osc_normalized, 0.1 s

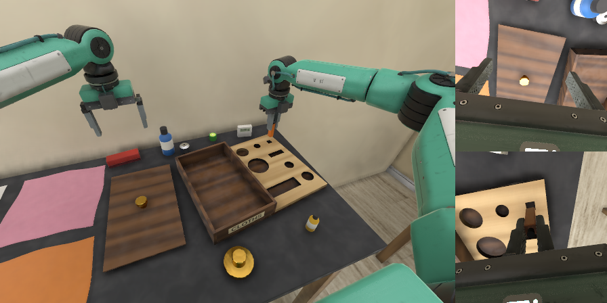R 689 -414 99, 1 1 -100, 14 -99 -1, 15. L 688 80 207, 0 0 -100, 0 -100 0, 110. Base. Head -20 40. Camera 136 -31 527, 71 -26 -65, -35 -94 0

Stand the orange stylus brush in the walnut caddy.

[-0.001, 0.002, -0.038, -0.001, -0.005, -0.007, 0.79, 0.000, 0.000, 0.000, 0.000, 0.000, 0.000, -1.00, 0.000, 0.000, 0.000, 0.000, 0.000]
